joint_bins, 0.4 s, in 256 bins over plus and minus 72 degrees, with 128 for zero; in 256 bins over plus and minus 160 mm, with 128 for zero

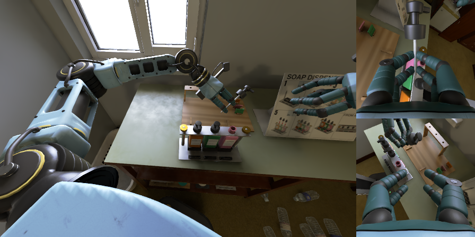R joints 85 56 -60 92 -63 83 -132, 517 -168 294, 12 68 -72, 99 -16 1, 33, tips 19 -25 131, 19 25 131, -19 25 131, -19 -25 131. L joints 90 47 -84 104 -64 50 -89, 493 10 218, 11 -76 -64, -77 -47 43, 0, tips 18 7 130, 19 -8 131, -19 -8 131, -19 7 131. Torso joints 598. Base. Camera 123 33 534, 57 28 -77, 44 -90 0

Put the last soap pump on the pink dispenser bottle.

147 95 125 106 130 153 122 77 128 128 128 128 128 128 128 128 128 128 128 128 116 127 145 117 160 152 73 0 128 128 128 128 128 128 128 128 128 128 128 128 128 128 128 128
